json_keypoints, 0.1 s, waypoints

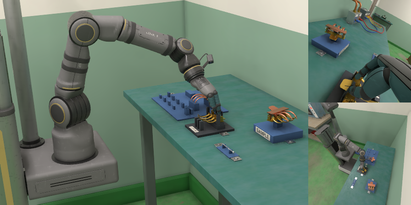R 480 -174 858, 33 -3 -95, -7 -100 0, 10, tips 11 22 104, 13 53 105, 6 37 57. Base. Camera -163 -1524 1399, 30 90 -32, 94 -33 -5
{"arm": {"points": [441.5, -171.2, 971.8, 481.6, -159.4, 858.3, 479.4, -189.5, 858.4], "thumb": [11.3, 22.4, 104.1], "index": [13.2, 53.4, 105.4], "middle": [5.5, 36.9, 57.3]}, "base": [0.0, 0.0, 0.000]}

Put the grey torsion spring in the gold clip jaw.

{"arm": {"points": [444.3, -160.6, 993.3, 485.2, -139.8, 879.8, 481.6, -188.1, 880.0], "thumb": [14.9, 6.3, 104.1], "index": [12.2, 65.2, 105.4], "middle": [5.5, 36.9, 59.3]}, "base": [0.9, 0.3, 0.000]}
